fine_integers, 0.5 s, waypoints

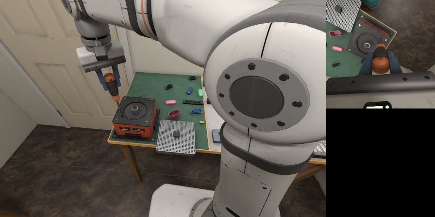R 347 376 284, 0 0 -100, -60 80 0, 31. Base. Head 8 48. Camera 1 161 579, 66 9 -74, 14 -99 0
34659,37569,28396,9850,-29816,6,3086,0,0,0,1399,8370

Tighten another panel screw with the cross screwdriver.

34514,32466,28486,23848,-20425,-33,2160,3,0,-5,1399,8378
